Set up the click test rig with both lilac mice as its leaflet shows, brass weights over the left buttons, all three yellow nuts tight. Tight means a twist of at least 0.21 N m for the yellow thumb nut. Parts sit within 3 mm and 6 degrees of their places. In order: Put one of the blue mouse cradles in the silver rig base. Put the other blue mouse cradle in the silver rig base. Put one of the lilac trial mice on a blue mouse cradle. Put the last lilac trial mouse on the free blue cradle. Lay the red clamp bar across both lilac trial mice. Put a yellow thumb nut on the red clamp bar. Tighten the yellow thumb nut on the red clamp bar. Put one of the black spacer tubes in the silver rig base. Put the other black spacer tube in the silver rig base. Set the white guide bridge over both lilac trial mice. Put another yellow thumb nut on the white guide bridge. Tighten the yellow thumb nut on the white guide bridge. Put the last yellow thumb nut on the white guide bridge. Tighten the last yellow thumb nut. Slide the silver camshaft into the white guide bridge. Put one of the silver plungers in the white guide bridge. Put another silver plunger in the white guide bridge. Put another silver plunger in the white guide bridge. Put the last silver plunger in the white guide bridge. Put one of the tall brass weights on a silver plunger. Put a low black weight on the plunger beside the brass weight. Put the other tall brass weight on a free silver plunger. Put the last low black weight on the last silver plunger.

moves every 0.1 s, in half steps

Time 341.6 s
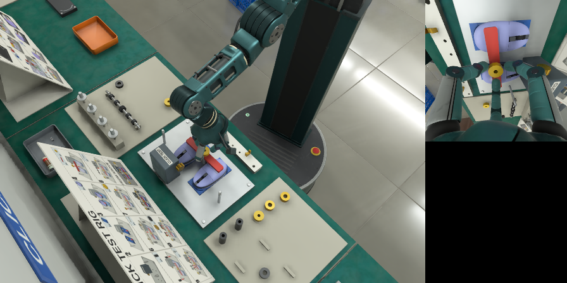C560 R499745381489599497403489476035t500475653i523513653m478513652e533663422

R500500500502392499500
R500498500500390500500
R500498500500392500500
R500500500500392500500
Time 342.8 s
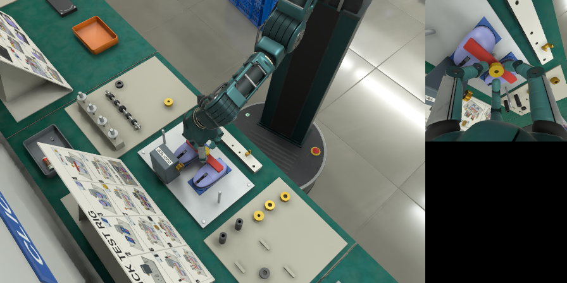C560 R499744381510599496590490459035t500475653i523513653m478513652e547672426

R502502499500392500500
R500502500498390501500
R500504500498390501500
R500504500498400501500
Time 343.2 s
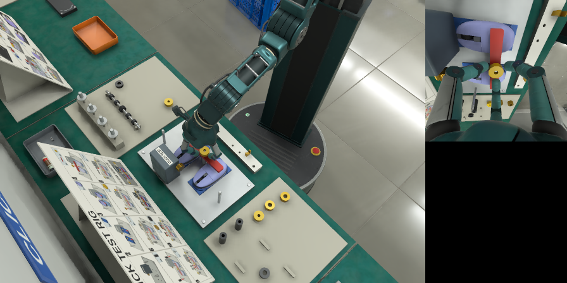C560 R499745380509599504592490538035t500475653i523513653m478513652e551677434

R499502498498438501500
R498500501500478500500
hold
hold
hold
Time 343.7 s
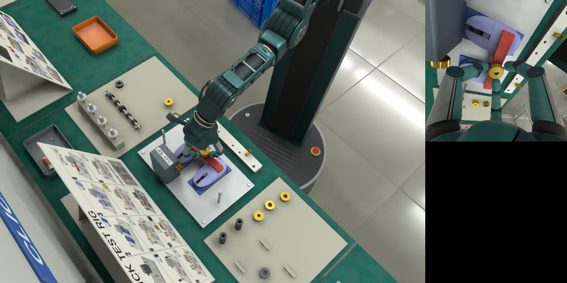C560 R499745380508599506583490554035t500475653i523513653m478513652e551678436

hold
R501500502
R503502501
R503502501
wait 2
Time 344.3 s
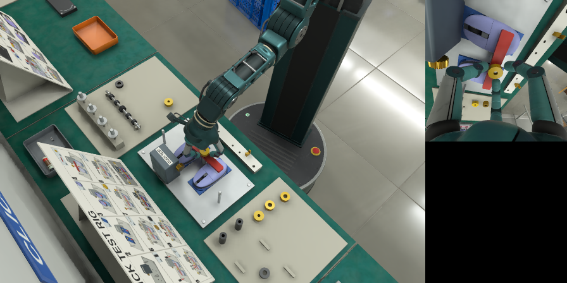C560 R499745381509599506584490554035t500475653i523513653m478513652e552678436

Rt500504500i497498500m501499501
Rt500506500i495497500m503498501
R500498500500506500500t500506500i495497500
R500498500500514500500t500501500i495497500m505497500
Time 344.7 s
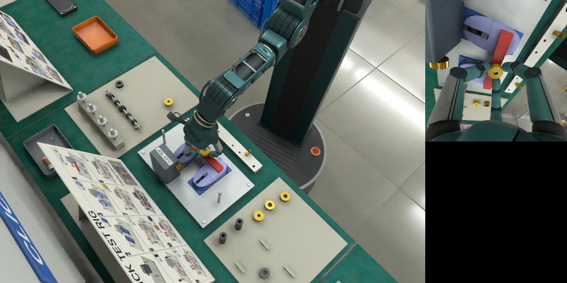C560 R499745381509599505585490551027t500479654i519511653m480511653e552678436

R501500502500534500500t500500499i499499499m505497499
R501500502500558500500t500503499i498499499m501499499
R501500502500584500500t500509497i492495496m507496496
R498500501500604500500t500513495i488493494m511494494
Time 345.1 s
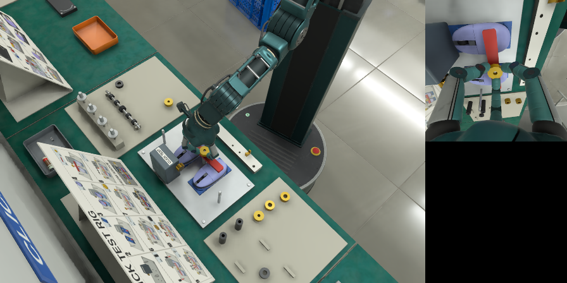C560 R499745381511599500599489503024t500479653i517510652m482511652e551677434

R500500500502612499500t500514495i487492494m513492494
R500500500502614499500t500514494i486492493m515491493
R500500500500614500500t500516493i485491492m516490492
R501500502500614500500t500517492i483490490m518489490
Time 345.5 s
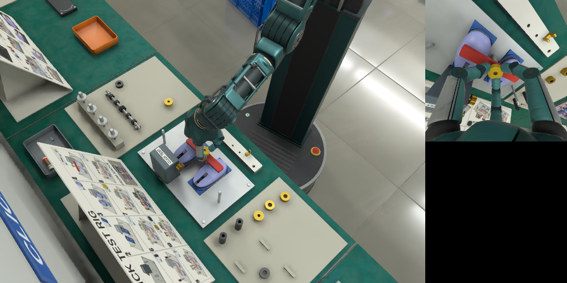C560 R499745381507599492568489427023t500480653i516509652m482510652e546671425

R499500503502614499500i482489489m518489489
R498500501502614499500t500518492i482489490m518488490
R499500503500614500500t500517492i482489490m518488489
R499500503499614498500
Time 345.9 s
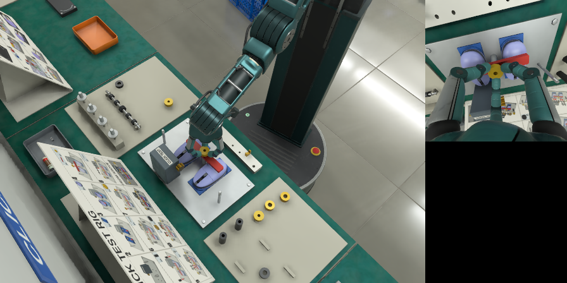C560 R499745380498599490489489401023t500480653i516509652m483510652e538663417

R501500502499614498500
R501500502499614498500
R501500502499614498500
R501500502497614499500
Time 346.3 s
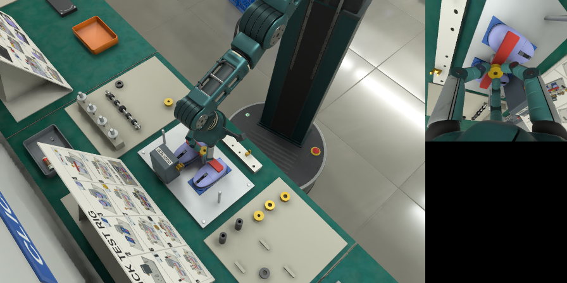C560 R499745380491599495418490443023t500480653i516509652m483510652e532658416

R501500502497616499500i482489490m518488490
R501500502497616499500i482489490m518488490
R501500502497614499500i482489490m518488490
R501500502498614501500i482489490m517488490
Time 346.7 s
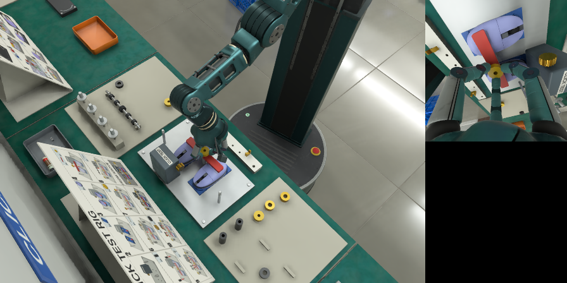C560 R499745380490599503404489525022t500480653i516509652m483510652e533665424

R501500502498616501500i482488490m517488490
R501500502498616501500i482488490m517488490
R501500502496616502500i482488490m517488490
R501500502496616502500i482488490m517488490
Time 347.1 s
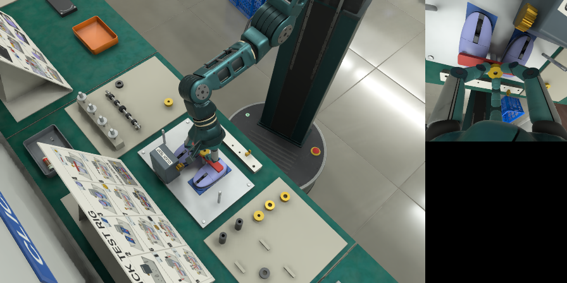C560 R499745381496599510456489589022t500479653i516509652m483510652e541673433

R501500502498614501500i483488490m517488490
R501500502499606503500i483488490m517488490
R502500499499566503500i483488490m517488490
R502500499497524503500i483488490m517488490
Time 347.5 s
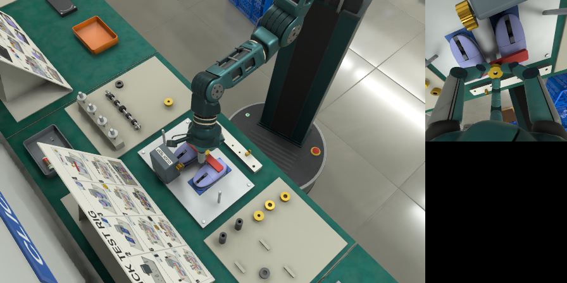C560 R499745381502599511516489598022t500479653i516509652m483510652e548677437

R502500499498506501500i483488490m517488490
Ri483488490m517487490
Ri483488490m517487490
Rt500514494i487491493m513490493
Rt500505498i496497498m504497498
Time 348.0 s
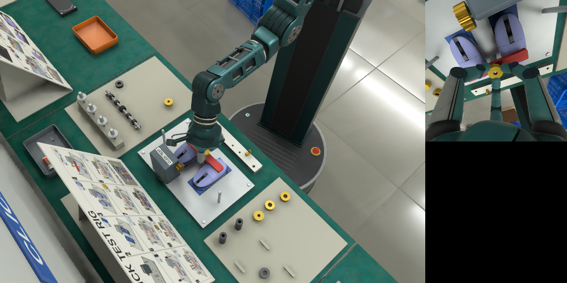C560 R499745381502599510517489598023t500479653i516509652m483510652e548677437

R502500499498496501500t500499500i501500500m499500500
R502498499498488501500t500499500
R502496499501474502500t500498500i501501500m499501500
R502496499501440502500t500498500i501501500m498501500
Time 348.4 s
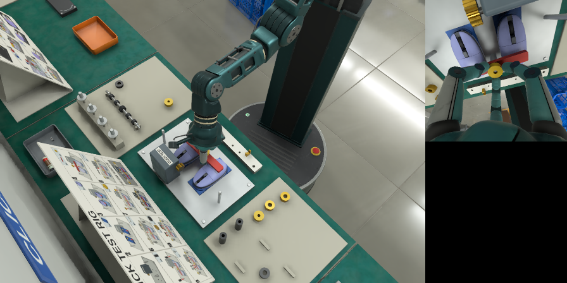C560 R499745381500599511501489599028t500476653i519511653m482511652e548677437

R500496500500408500500t500496499i504502499m496502500
R500498500499394498500i504502499
R499498498499392498500t500499499
R499498498499390498500i501501500
